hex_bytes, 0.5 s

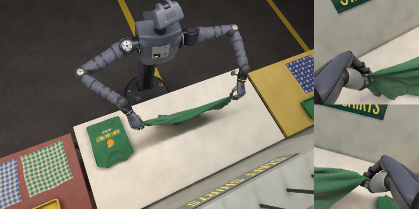R 49 1284 335, 51 85 -7, 30 -26 -92, 0, tips 16 38 125, 21 50 126, 7 48 126, -13 47 121, -28 49 109. L 694 1280 561, -29 93 -25, -27 17 95, 0, tips 15 -35 125, 22 -50 126, 2 -49 126, -13 -47 122, -27 -49 109. Base. Camera 1584, 10 93 35, 99 -11 0

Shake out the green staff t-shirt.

65DA65A6076179E72BFFC80080080080080080080080080080080080080080080078F696A0A80C8067F7FFF800800800800800800800800800800800800800800800800800800
